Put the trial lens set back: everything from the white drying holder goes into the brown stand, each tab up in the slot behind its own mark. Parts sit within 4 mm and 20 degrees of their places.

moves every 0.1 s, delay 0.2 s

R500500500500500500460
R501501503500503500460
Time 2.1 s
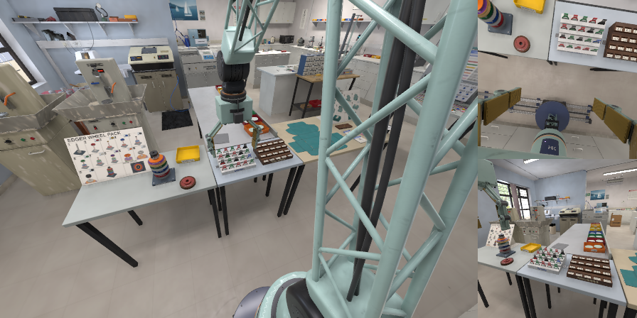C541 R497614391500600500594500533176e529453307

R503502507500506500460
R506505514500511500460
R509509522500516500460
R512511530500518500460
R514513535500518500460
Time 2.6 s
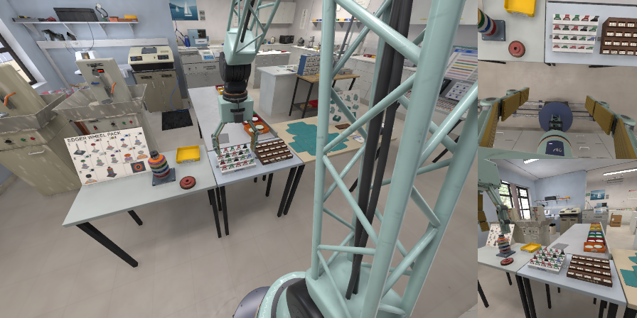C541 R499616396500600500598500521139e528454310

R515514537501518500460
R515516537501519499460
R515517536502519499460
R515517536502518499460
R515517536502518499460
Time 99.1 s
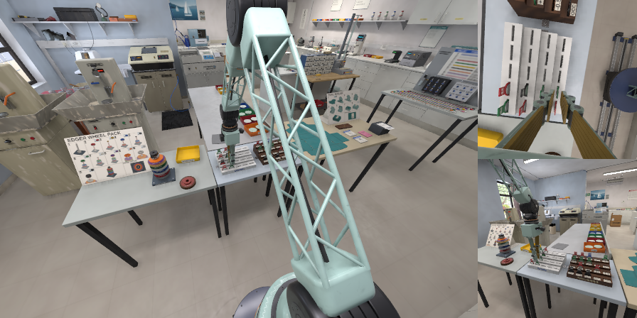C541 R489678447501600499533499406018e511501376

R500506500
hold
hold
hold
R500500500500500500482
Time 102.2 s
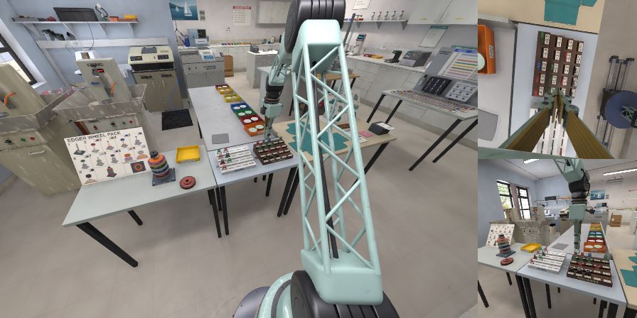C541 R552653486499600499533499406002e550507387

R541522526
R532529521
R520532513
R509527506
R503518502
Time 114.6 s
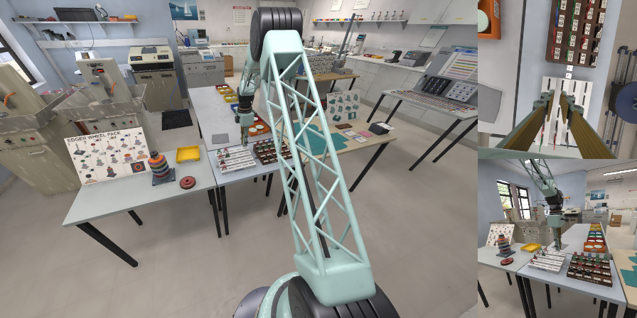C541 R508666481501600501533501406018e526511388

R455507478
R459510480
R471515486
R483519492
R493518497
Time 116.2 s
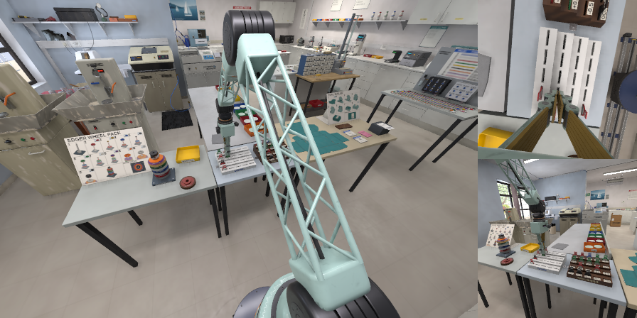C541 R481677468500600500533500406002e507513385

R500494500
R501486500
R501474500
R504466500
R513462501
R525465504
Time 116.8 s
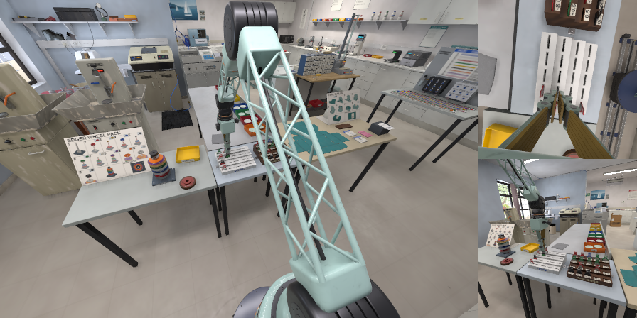C541 R482669468500600501533501406003e508509382

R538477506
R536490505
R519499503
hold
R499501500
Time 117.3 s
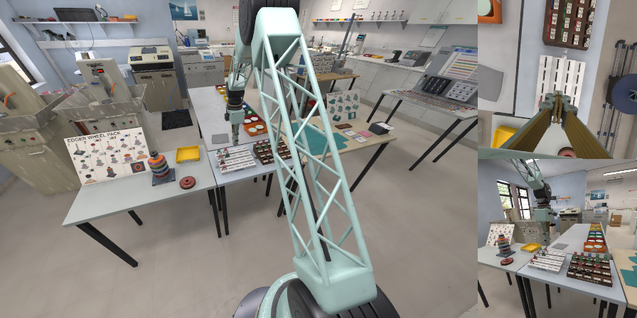C541 R496656470499600500533501406000e518501378

R498501500500500500518
R493502499
R485506498
R475514497
R470522496
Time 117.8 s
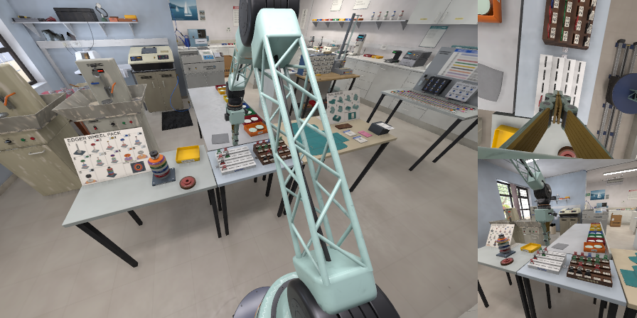C541 R494656470499600500533500406000e518501378

R473530497
R480532497
R490530499
R496523500
R499516500
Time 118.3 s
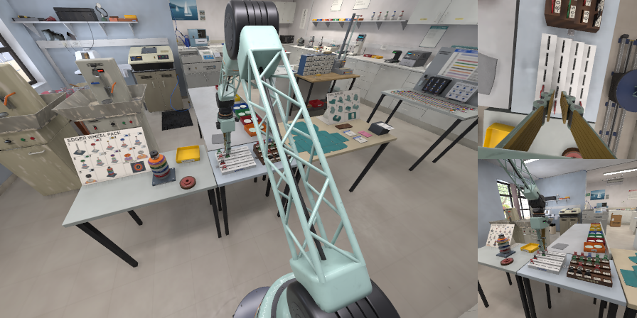C541 R481671468500600500533499406018e509509382

R500509500501500500500
R501504499
hold
R500500500
hold
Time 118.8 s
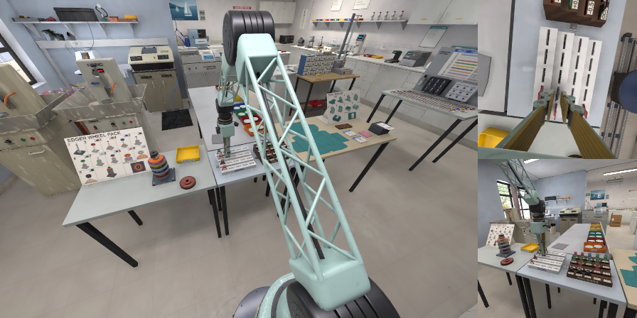C541 R481677468500600500533500406018e507513385

hold
hold
R501500499500500500482
hold
R500500500
hold
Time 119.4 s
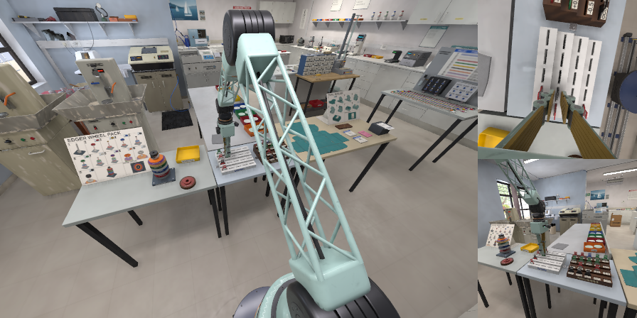C541 R481677468500600500533500406014e507513385

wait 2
R500499500
R500494500
R500486500
R501474500
R504465500499500500500
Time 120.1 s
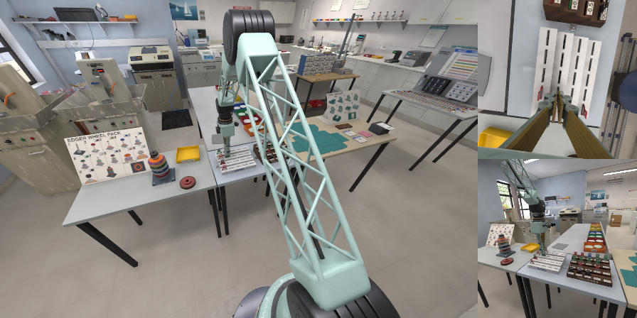C541 R481676468500600500533500406002e507512384

R514462501
R525466504
R538477505
R548489507
R552500508
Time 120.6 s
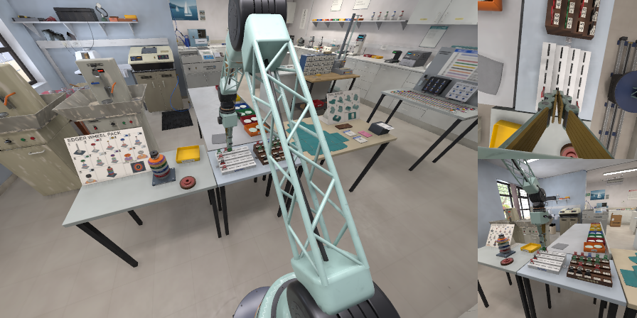C541 R487659469500600501533501406002e513503378

R552506507
R552508507
R552507507
R553507507
R553507507
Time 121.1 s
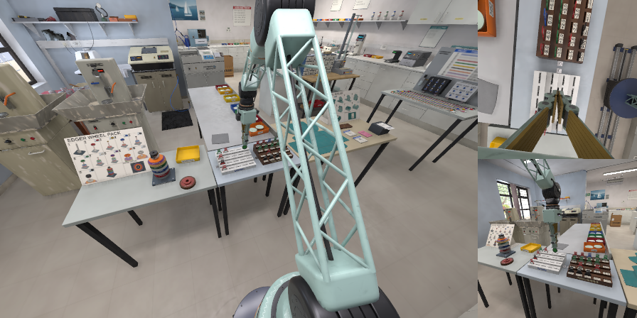C541 R514658473499600499533500406002e529501381

R552507508
R552506507
R552507507
R552507507
R552508508
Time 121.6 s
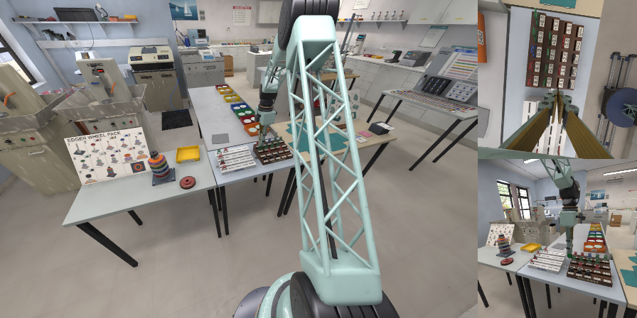C541 R543662477499600499533500406002e545504384

R552508507
R552508507
R551509507
R550513507
R547515507
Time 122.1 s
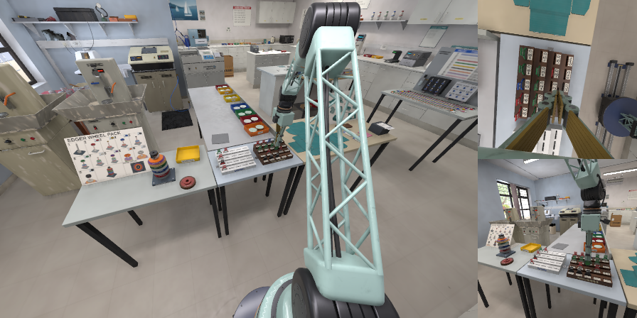C541 R572666481499600499533500406002e562510388

R538516505
R527516504
R515514502
R505511501
R500505500
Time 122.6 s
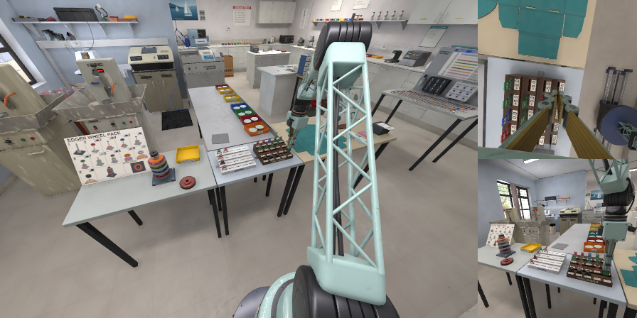C541 R594673484499600499533499406002e576519392

R499501500
hold
hold
R500504500
R500508501
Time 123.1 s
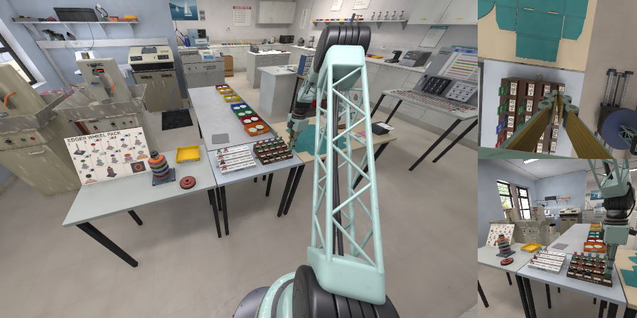C541 R596677484500600500533500406002e576520393

R500512501
R500512500
R500511500501500500500
R500508500
R500504500
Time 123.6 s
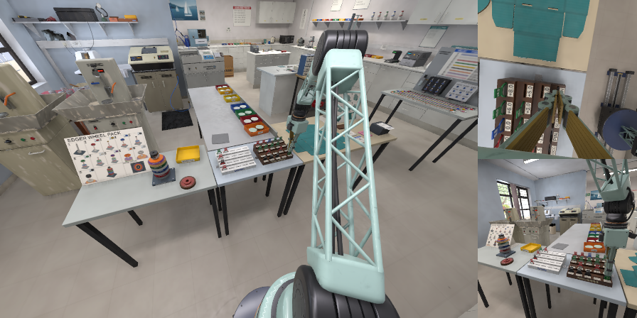C541 R596681485500600500533500406002e576523394

hold
hold
R500500500500500500512
hold
R500499500
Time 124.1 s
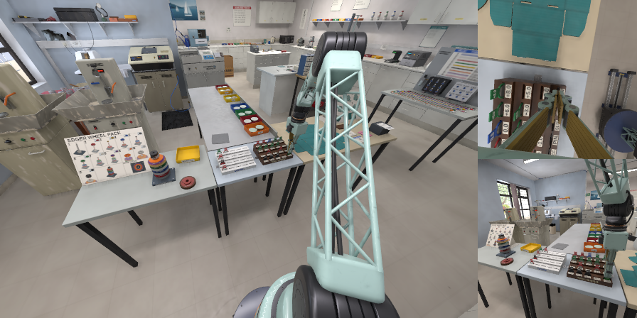C541 R596683485500600500533500406002e577524395

R500497500
R499491500
R497485500
R485479499
R471476498
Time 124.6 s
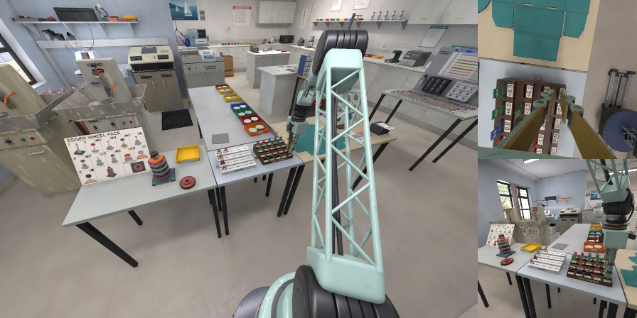C541 R596680485500600501533500406018e576523394

R457478498
R450484498
R446490498
R445492498
R445494498
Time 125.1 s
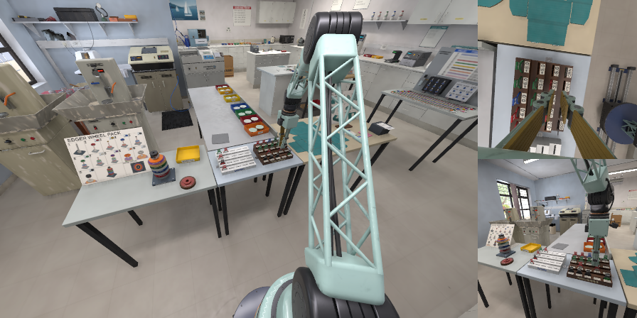C541 R578670484500600501533501406018e565514390

R445495498
R446495498
R446495498
R445496498
R445496498
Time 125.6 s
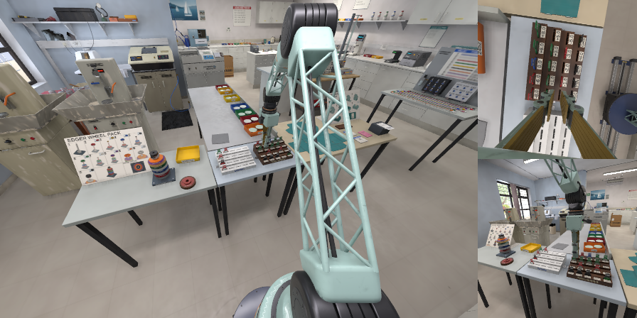C541 R548667482501600501533500406018e547510389

R445496498
R445496497
R445496497
R446497498
R445499498
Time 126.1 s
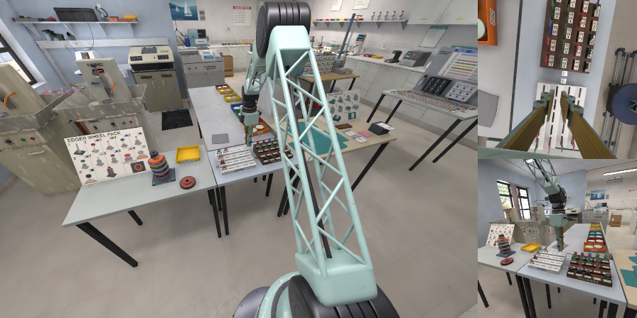C541 R515664481501600500533500406018e530509387

R445501498
R447505498
R452509498
R465517498
R480522499
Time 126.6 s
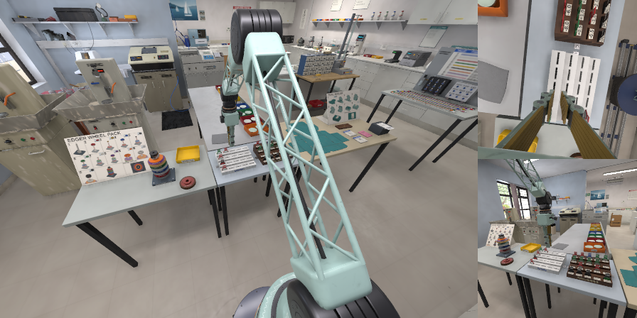C541 R485665480501600500533500406018e512513386

R492520500
R498514500
hold
R501502500
hold
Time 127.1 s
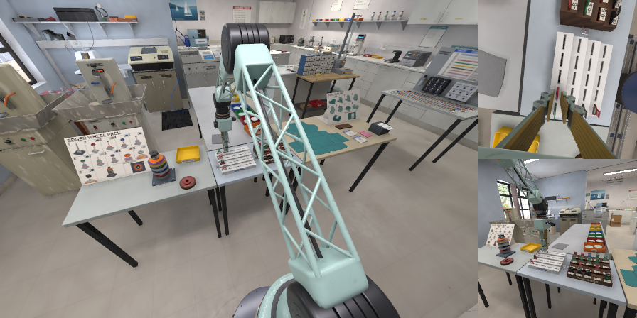C541 R477674479501600500533500406018e505519388

hold
R500500500500500500482
hold
hold
hold
hold
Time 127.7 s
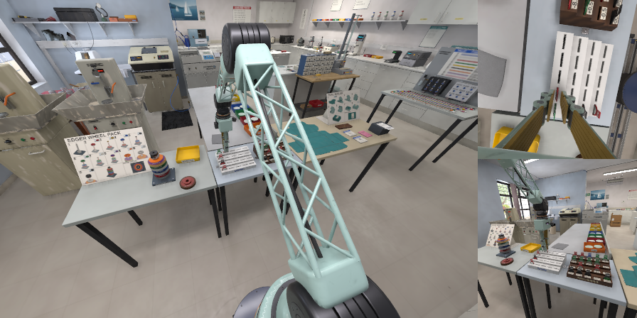C541 R477674479500600500533500406018e506519388

hold
R500499500
R500493501
R500486501
R501475500
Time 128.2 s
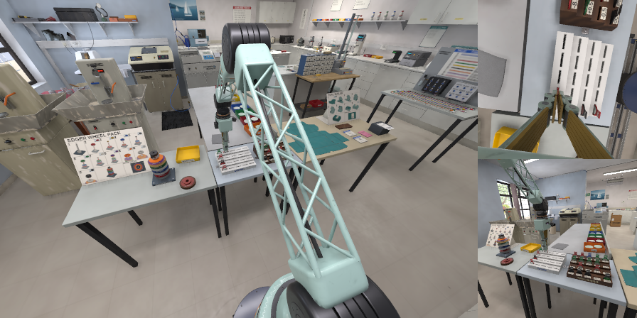C541 R477674479500600500533500406002e506519388

R503467499
R513464499
R524468500
R537481500
R547494500
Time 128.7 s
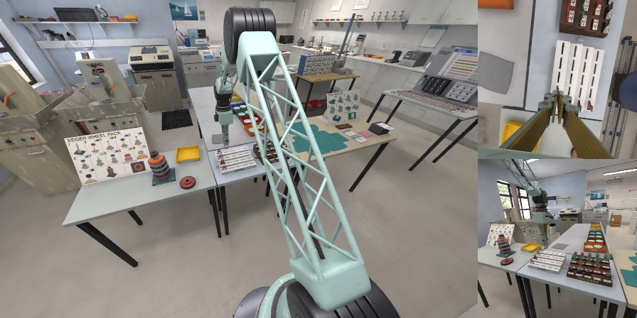C541 R480660479500600501533501406002e509511384

R551506500
R552511500
R552513499
R551514499
R550513499500500499500
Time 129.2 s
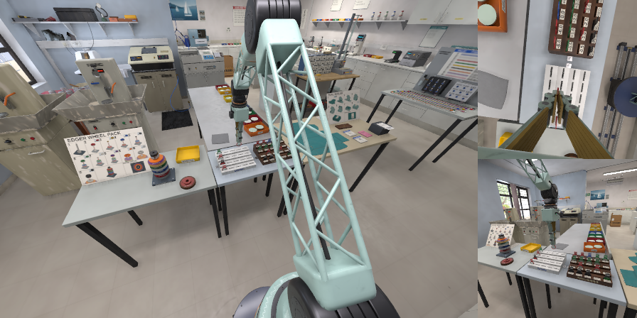C541 R504657479499600500533501406002e523506383

R550515500
R550516500
R547517499
R538517499
R527515500
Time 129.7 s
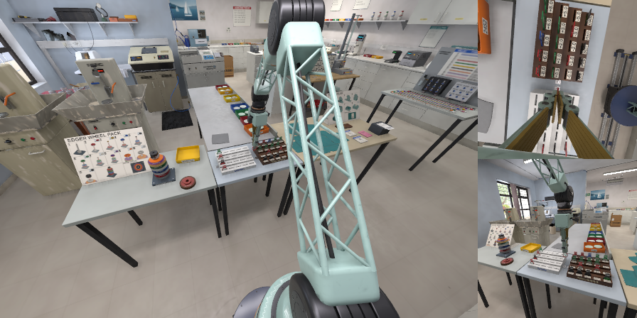C541 R532665479499600500533500406002e539508387

R515514500
R505510500
R501505500
R500501500
hold
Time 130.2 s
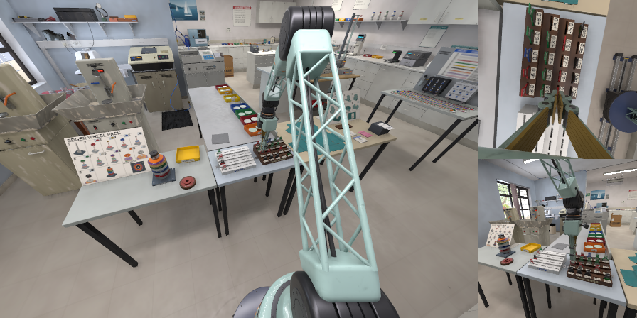C541 R545673479499600500533500406002e546511390

hold
R500504500
R500508500
R500512500
R500512499
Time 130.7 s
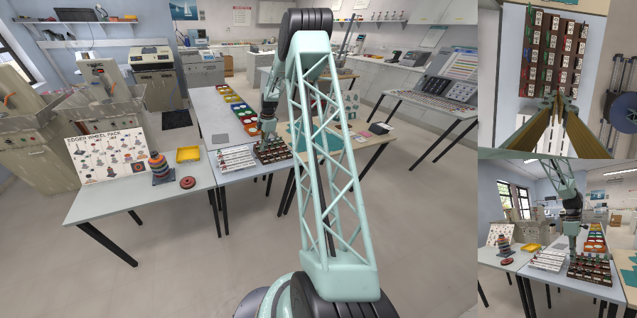C541 R545675479500600500533500406002e546512390

R500511500
R500508500
R500504500
hold
hold
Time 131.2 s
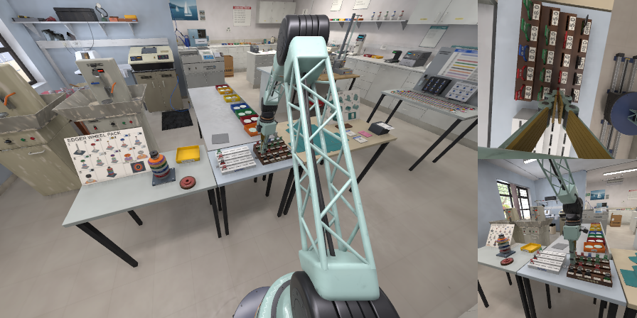C541 R545680479500600500533500406002e546515392

R500500500500500500512
R500499500
hold
R500498500
R500492500
R498485499
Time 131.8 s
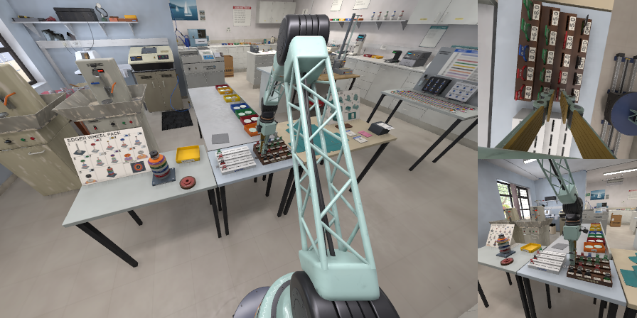C541 R545680479500600500533500406018e546515392

R490479494
R479478489
R466482483
R458490478
R454497476
